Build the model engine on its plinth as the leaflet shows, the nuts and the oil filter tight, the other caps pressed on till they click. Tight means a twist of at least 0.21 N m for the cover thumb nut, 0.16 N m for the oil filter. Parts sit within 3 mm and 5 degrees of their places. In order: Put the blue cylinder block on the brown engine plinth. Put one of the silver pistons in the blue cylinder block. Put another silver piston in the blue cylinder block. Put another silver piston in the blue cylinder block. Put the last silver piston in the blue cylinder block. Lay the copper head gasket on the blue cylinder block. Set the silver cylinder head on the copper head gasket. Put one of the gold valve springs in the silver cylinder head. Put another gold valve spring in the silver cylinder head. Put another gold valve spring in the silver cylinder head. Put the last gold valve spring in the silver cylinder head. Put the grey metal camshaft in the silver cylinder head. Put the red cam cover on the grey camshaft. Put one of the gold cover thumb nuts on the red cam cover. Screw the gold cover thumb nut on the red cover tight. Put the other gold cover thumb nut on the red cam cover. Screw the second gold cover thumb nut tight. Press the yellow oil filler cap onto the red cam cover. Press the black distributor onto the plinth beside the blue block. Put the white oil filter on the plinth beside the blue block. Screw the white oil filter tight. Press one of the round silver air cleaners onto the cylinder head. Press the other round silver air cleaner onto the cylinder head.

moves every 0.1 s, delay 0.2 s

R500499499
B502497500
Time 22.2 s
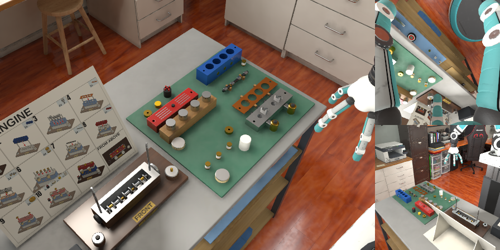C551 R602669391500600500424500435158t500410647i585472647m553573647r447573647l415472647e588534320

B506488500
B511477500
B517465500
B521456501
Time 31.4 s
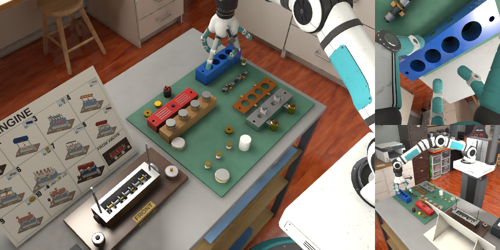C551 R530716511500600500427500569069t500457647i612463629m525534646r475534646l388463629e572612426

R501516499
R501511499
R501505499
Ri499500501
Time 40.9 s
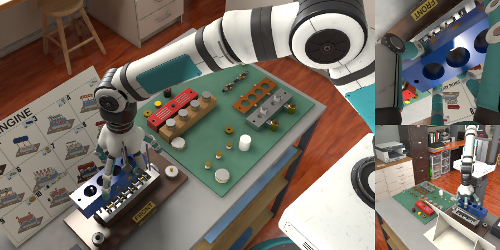C551 R462698378495600494424500565051t500466645i592467643m519528646r480527645l411471645e550579364

R502518501
R502515501498500502500
R501510499
R501507499
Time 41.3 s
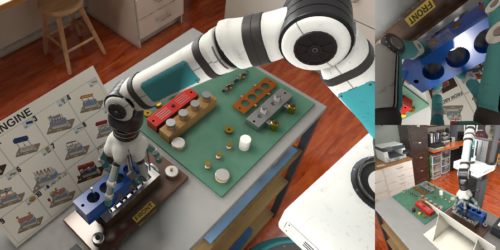C551 R462706378490599490424499565051t500466645i592467643m519528646r480527645l411471645e547581366

R501505499
R501505499
R500504499
R501504500
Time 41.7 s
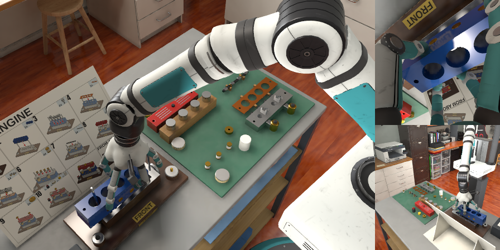C551 R462710378490599490424499565051t500466645i592467643m519528646r480527645l411471645e546583367

R502504501
R503504501
hold
R502500500
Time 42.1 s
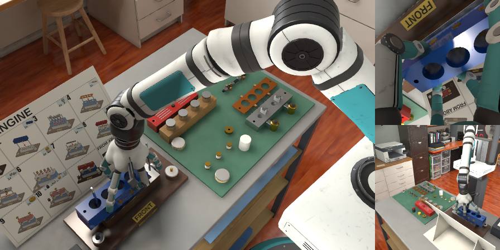C551 R461712378490599490424499565051t500466645i591467643m519528646r480526645l411471645e545584367

hold
hold
R501498500
hold
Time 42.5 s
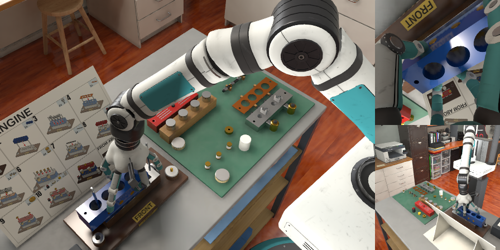C551 R461712378490599490424499565051t500466645i591467643m519528646r480526645l411471645e544584367

hold
R502498500
hold
R501498500
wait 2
Rt499528486i498504502m503473488r501481494
R501499500500500500500t500514495i499502501m502486496r500491498
Rt500499500i500500499m500499500r500499500
Ri500500499m501500500r499500500
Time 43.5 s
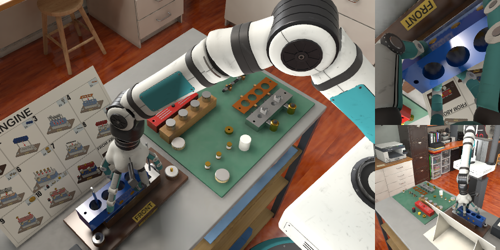C551 R461712378491599490424499565052t500465646i591467644m519528646r480526645l411471645e544585367

Ri501500500m501500500r499501500
Rt500501500i500501501m501500500
Rt500500499i500501501m502501500r499501500
Rt500498499m502502499r498502499
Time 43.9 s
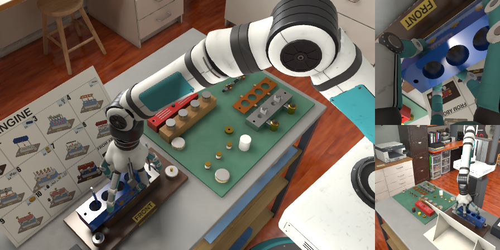C551 R461712378491599490424499565056t500463646i591466643m520530646r479528645l411471645e544585367

Rm502502499
Ri500501500m501501500r499501500
Rt500501500
R502494500
R502487499i499501500m500499500
R502476499
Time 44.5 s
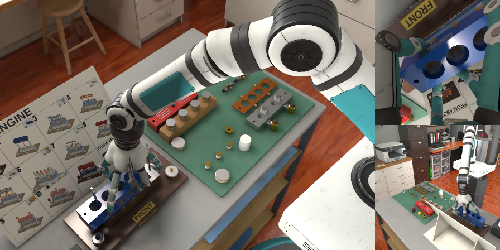C551 R461711378491599490424499565060t500462645i591467643m522532646r477530645l411471645e545584367

R502466500t500499501i510498495m501501500r500501501l489497494
R502457500t500498501i511498494r499502501l486496492
R501453500t500498501i513498492m502502501r499502501l484495490
R501454500i512498491r499502501l488496491
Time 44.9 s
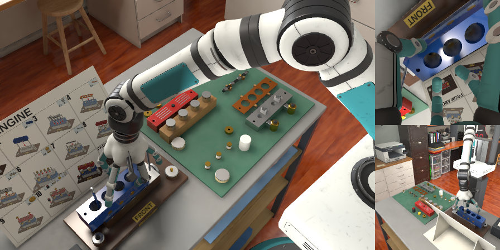C551 R462700378490599490424499565061t500461646i596466641m522532646r477530646l405469642e551578365

R502458500t500499500i510498493l491497493
R502467500t500499500i507499495l494498495
R501477500i504500497r500501500
R501487500l498499498
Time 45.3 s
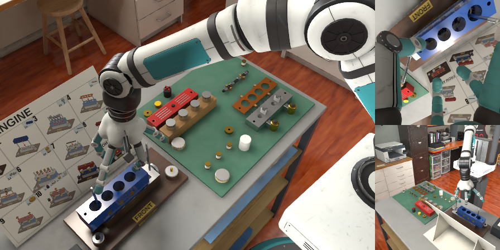C551 R462680378490599490424499565065t500459646i611463631m524533647r476532647l389464631e557573364

R501494500i501500499
hold
hold
R497497495502501500500t500499500i502499498
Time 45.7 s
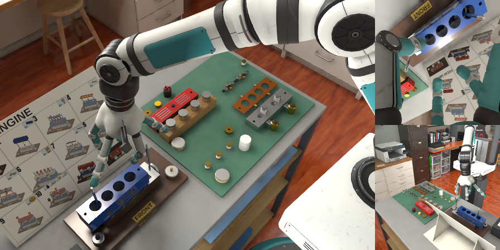C551 R462677378490599490424499565065t500459646i611464631m524533647r476533647l388463629e558572364

R492498489504502499500
R486507482506502498500
R482519478508502497500
R484528480507502498500
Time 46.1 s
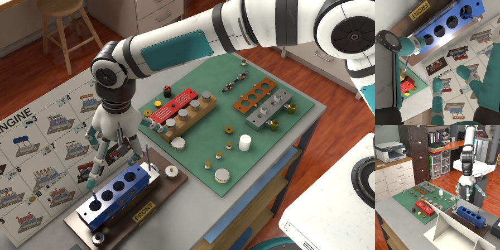C551 R458678374492600495425497566066t500458646i613463629m524533647r476533647l387463629e555574361

R489532486504502499500
R495526493502501500500
R499517497502501500500
R501508499
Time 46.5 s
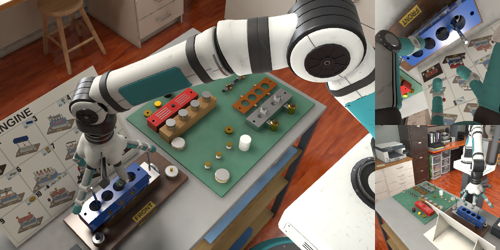C551 R452691368495600503427495568066t500458646i613463629m524533647r476533647l387463629e546581358

hold
R502499500
hold
R502500500
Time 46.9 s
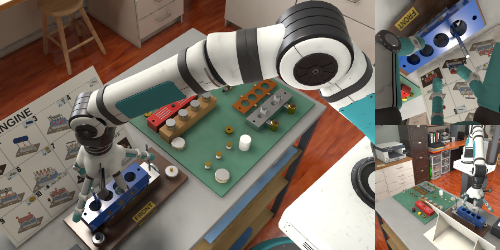C551 R452693368495600504427494568066t500458646i613463629m524533647r476533647l387463629e545582358

R502508500
R502517500
R501524500501499500500
R501526500
R502523500
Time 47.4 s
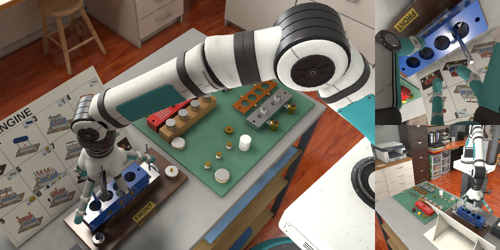C551 R452700368495600504427494568066t500458646i613463629m524533647r476533647l387463629e543585358

R502518500500500500500
R502513500
R501510500
R501505500
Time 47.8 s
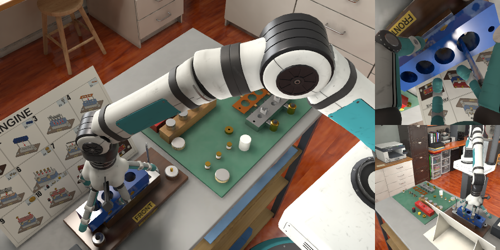C551 R452708368496600505427494568066t500458646i613463629m524533647r476533647l387463629e539589358

hold
hold
Rt500503500m498497500r502497500
Rt500507500m496494500r504494500
Rt500509500m494491500r506492500
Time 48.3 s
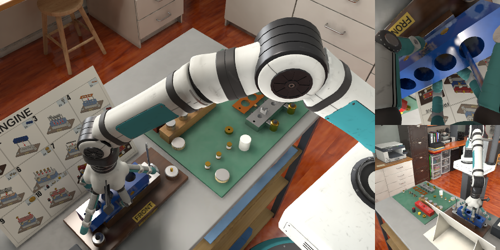C551 R452711368495600505427494568065t500459646i613463629m523533647r476533647l387463629e539589358

Rt500507500m497495500r503496500
Rt500505498i499500500m497496498r503496498
Rt500517493i497501503m491487493r508488494l504502504
Rt500527486i495502505m485479488r514479489l506502505
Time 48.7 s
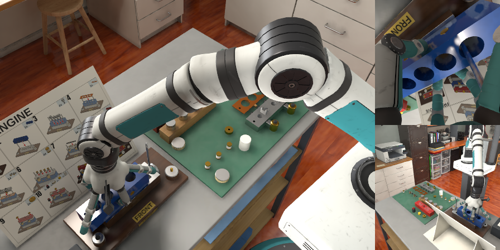C551 R452711368495600505427494568055t500464647i613463629m520529648r480529647l387463629e539589358

Rt500530484i494502505m485477486r515477487l506502505
Rt500530484i493502506m487476487r513477487l506502505
Rt500530484i494502505m489476488r512476488l506502505
Ri494502504r511476488l506502505
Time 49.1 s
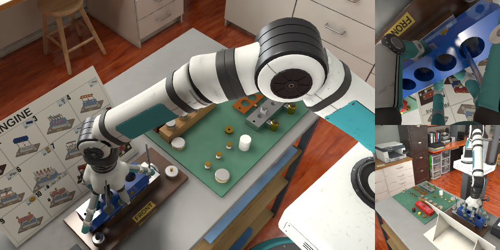C551 R452711368496600505427494568049t500466646i606465635m516528646r483528646l392465634e539589358

Ri496501503m490476488r510476488
hold
R501495500i495502504m491475488l506503505
R502488500i496502503r509475488l506503505
R502480500
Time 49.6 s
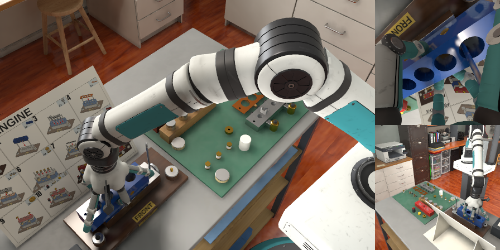C551 R452711368496600505427494568049t500466646i604465637m517527646r483528646l395465636e539589358

R501473500
R501466500m492474488r508474488
R501460500
R502457500
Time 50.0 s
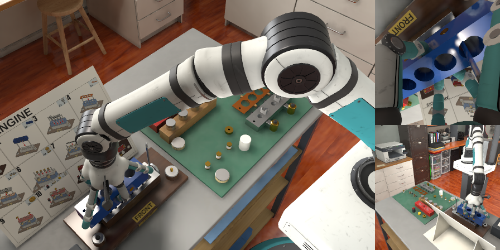C551 R452700368495600505427493568049t500466646i604465637m517527646r483528646l397465638e543585358

R502456500
R502459500t500531483m493474488r507474488
R501465500
R503471502r506473488
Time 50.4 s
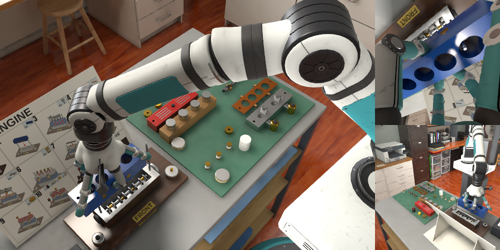C551 R452683368495600505427493568049t500466646i604465637m517527646r483527646l398465638e549579357

R507477505
R511484510
R516491515m494474488r505473488
R515497515
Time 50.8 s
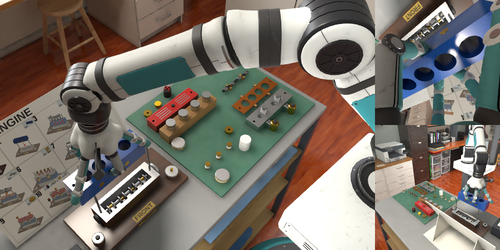C551 R454674369495600505427493568049t500466646i604465637m517527646r483527646l398465638e553575358

R511501510500501500500
R506503505m495474489r504473488
R503501501500501500500
hold
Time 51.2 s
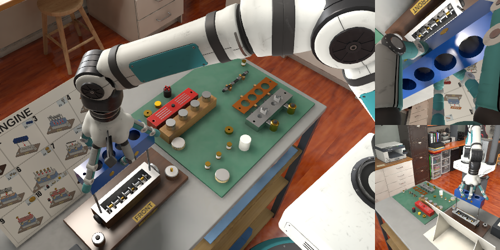C551 R459675375495600504427493568049t500466646i604465637m517527646r483527646l398465638e556573359

Rm496474489r503473488
hold
R502498500
R501500501500499499500
R501501501499499499500m497474489r502473489
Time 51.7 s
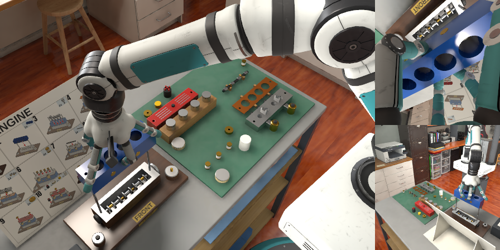C551 R459675375496600504428494569050t500466646i604465637m517527646r483527646l398465638e556573359

R501502500
R502502500
R502502499m498473489r501473488
R502501500
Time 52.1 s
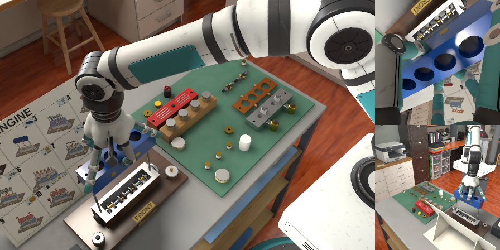C551 R458677375496600504427495568050t500466646i604465637m517527646r483527646l398465638e554574360

R502502500
R502502500
R502502500m499473489r500472488
R501502500
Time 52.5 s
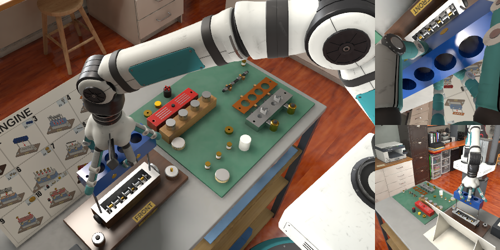C551 R459678375496600504427495568050t500466646i604465637m518527646r482527646l398464638e554575360

R501502500
R501501500
Rm500473489r499472488
hold
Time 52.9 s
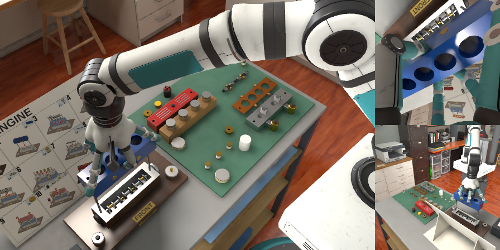C551 R458680375496600504427495568050t500466646i604465637m518527646r482527646l398464638e553575360

R502497499
hold
Rt500531483m501473490r498472489
R502499500
R502506500
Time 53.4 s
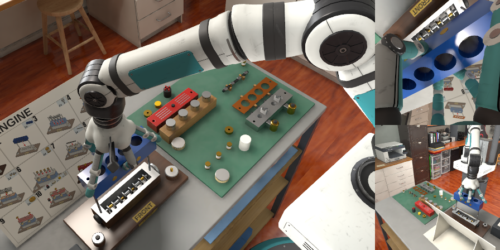C551 R458680375496600504427495568050t500466646i603465637m518527646r482527646l398464638e553575360

R502514500
R501519500
R502522500m502473489r497472489
R502523500
